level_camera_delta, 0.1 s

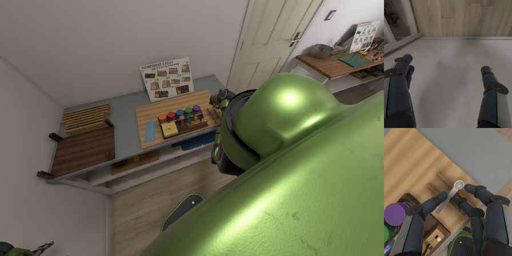R 184 715 701, 16 89 42, 92 1 -38, 16, tips 0 -9 144, 12 39 147, -12 9 148. L -640 786 -179, -14 99 2, 25 6 -97, 126, tips 0 75 145, 12 -74 147, -12 -74 147. Base. Head -45 55. Camera 830, 0 82 57, 100 0 0

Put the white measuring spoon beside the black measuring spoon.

R476478475531471477485t500507497i500500500m500487495 L500500500 B500500500
